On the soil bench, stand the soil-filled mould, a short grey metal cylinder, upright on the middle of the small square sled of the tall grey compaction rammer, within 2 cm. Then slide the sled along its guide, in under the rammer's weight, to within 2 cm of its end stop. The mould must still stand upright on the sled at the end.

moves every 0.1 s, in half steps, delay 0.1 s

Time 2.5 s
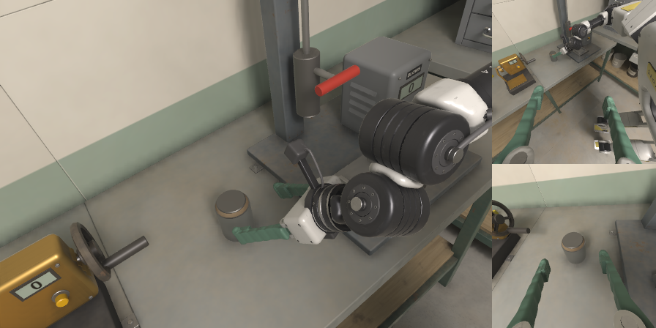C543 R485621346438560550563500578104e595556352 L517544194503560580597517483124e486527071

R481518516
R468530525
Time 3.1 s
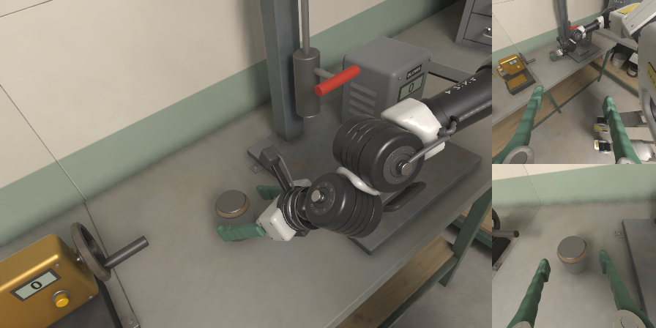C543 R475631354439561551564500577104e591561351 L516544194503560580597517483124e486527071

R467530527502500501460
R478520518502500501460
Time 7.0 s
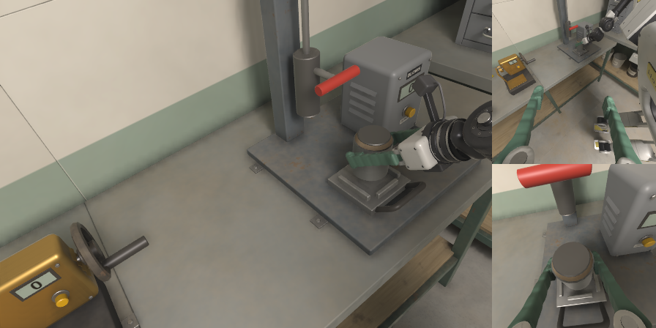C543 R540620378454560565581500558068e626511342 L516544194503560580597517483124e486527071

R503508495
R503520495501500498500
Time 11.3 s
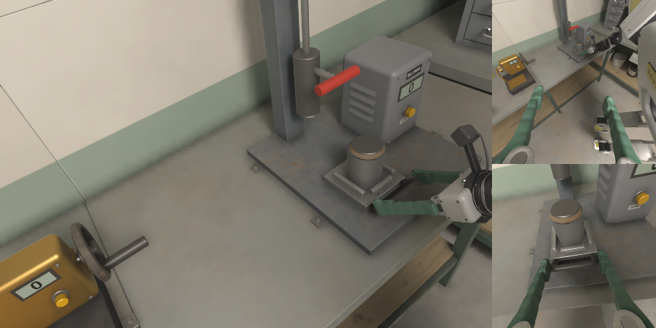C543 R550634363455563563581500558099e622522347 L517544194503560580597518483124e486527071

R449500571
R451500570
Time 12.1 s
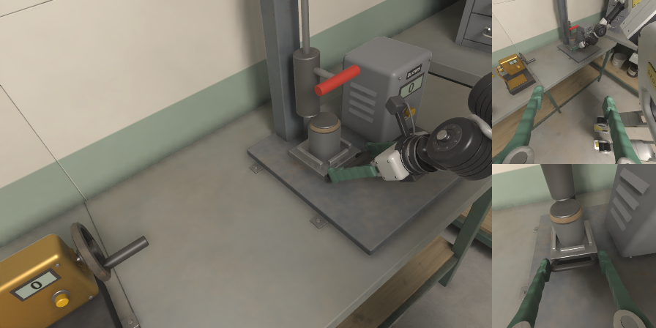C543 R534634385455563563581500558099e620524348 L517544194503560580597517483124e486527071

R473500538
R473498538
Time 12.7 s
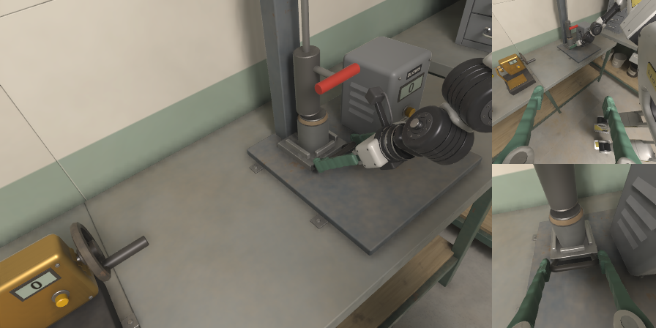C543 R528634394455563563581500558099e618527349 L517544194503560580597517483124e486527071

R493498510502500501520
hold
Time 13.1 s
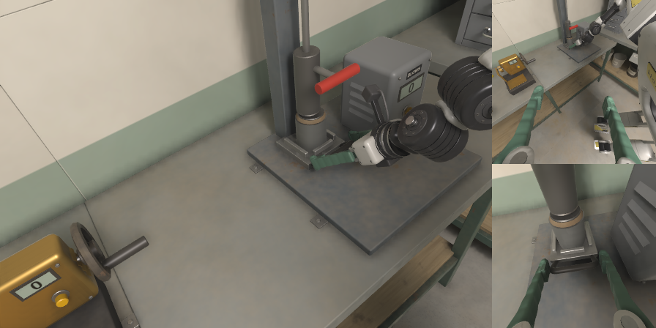C543 R527634395455563563581500558116e617528349 L517544194503560580597517483124e486527071

hold
hold
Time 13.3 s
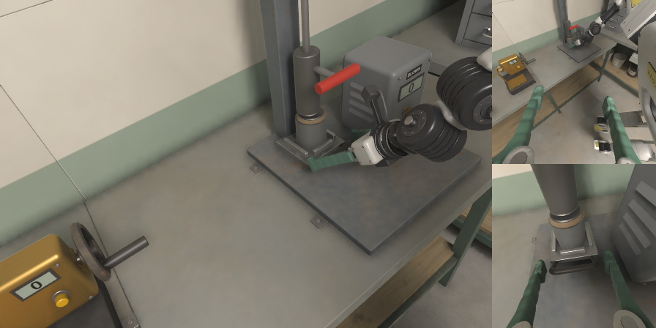C543 R527634395455563563581500558119e617528349 L517544194503560580597517483124e486527071

hold
hold
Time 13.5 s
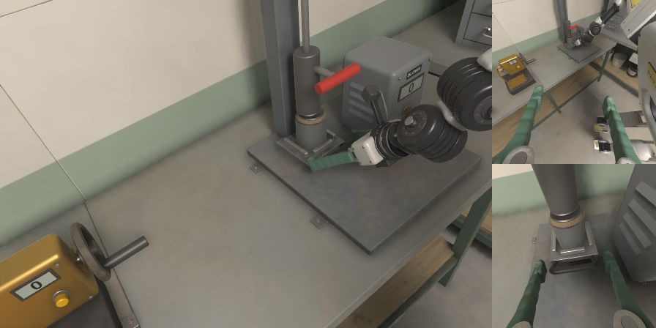C543 R527634395455563563581500558119e617528349 L517544194503560580597517483124e486527071

R508494488
R519484474503500504500
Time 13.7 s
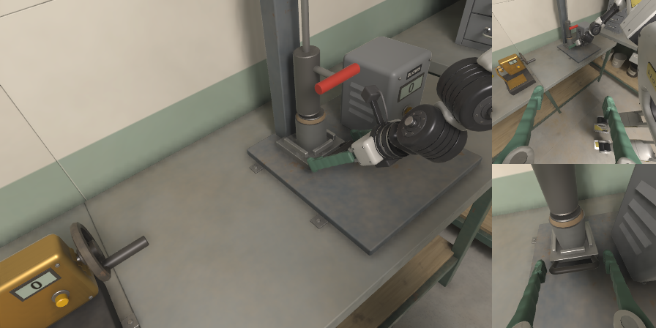C543 R528633394455563563581500558119e618527349 L516544194503560580597517483124e486527071

R533472454506500505500
R545466439508500506500
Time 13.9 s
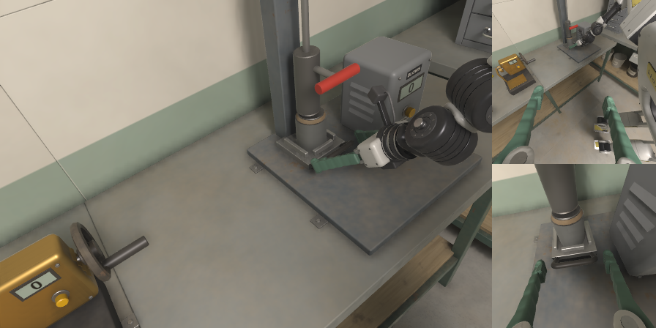C543 R531631390454560565581500558119e620524348 L516544194503560580597517483124e486527071

R545466439508500506500e522468486
R538470449508500506500
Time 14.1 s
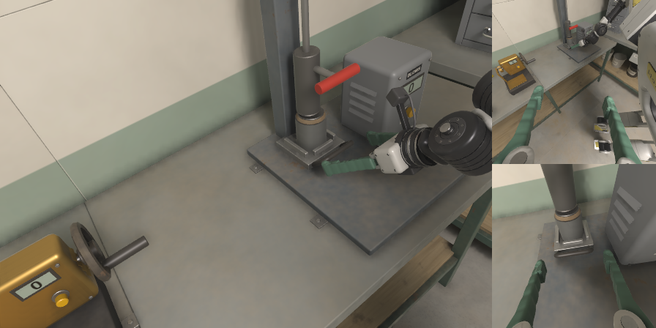C543 R536627383452558567581500558119e622520346 L517544194503560580597517483124e486527071

R526478464
R517486477504500502500
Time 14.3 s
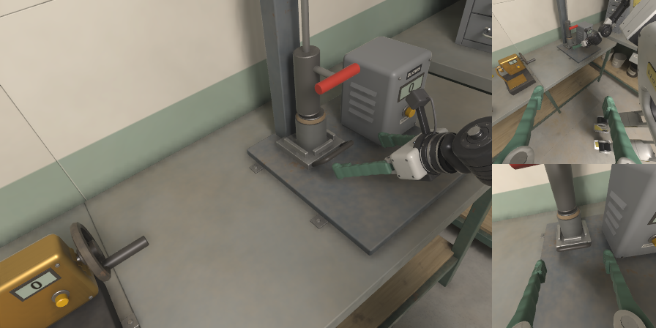C543 R539625379452556568581500558119e623519346 L517544194503560580597517483124e486527071

R508494488
hold
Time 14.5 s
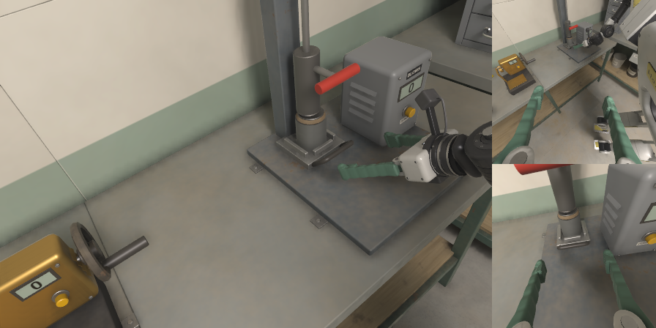C543 R540623377452555568581500558119e623517345 L517544194503560580597517483124e486527071

hold
hold
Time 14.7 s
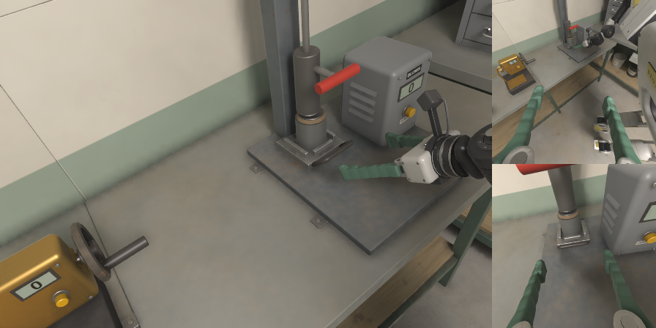C543 R540623377451555568581500558119e623518345 L517544194503560580597517483124e486527071

hold
hold
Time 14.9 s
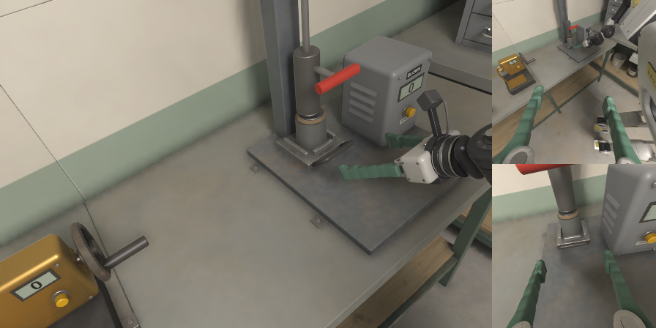C543 R540623377451555568581500558119e623518345 L517544194503560580597517483124e486527071

hold
hold
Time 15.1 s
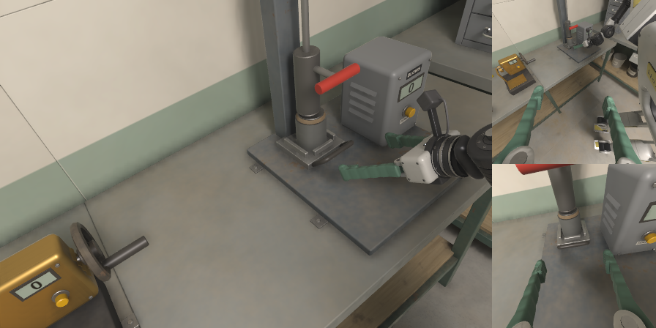C543 R540623377451555568581500558119e623518345 L517544194503560580597517483124e486527071

hold
hold
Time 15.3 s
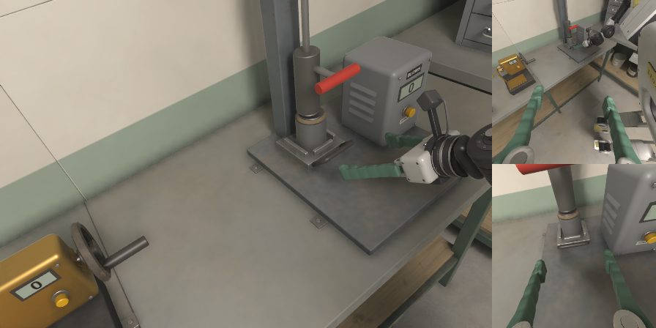C543 R540623377451555568581500558119e623518345 L517544194503560580597517483124e486527071

done
